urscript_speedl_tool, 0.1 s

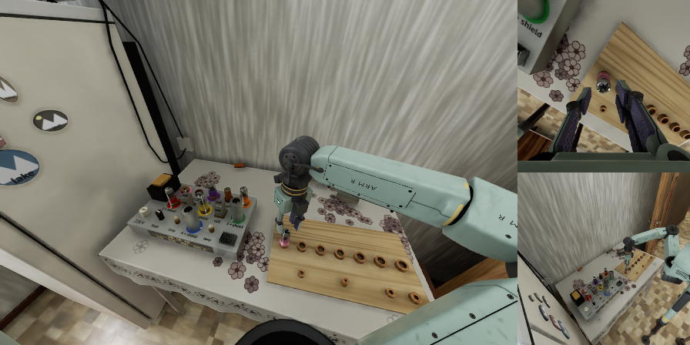R 87 445 315, 0 100 -1, 91 1 40, 41. Base. Head 20 38. Camera 566, 0 62 79, 100 0 0

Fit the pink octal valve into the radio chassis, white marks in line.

speedl(in_tool([0.002, 0.001, 0.059, 0.00, 0.00, 0.00]), a=5)
rq_move(168)
set_base([0.000, 0.000, 0.00])
set_head([0.00, 0.00])
